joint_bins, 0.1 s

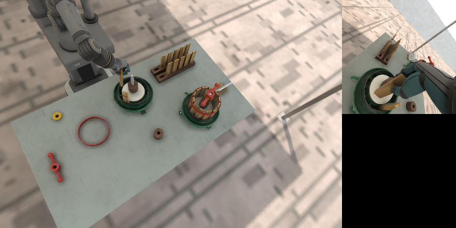R joints -4 11 -5 101 37 65 -90, 454 95 1006, -2 -5 -100, 27 96 -6, 7, tips 13 29 104, 20 48 106, 5 49 105. Torso joints 507. Base. Camera 953 -88 1775, -25 32 -92, 56 82 13

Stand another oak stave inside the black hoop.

131 137 129 121 129 134 115 0 128 128 128 128 128 128 128 128 128 128 128 128 128
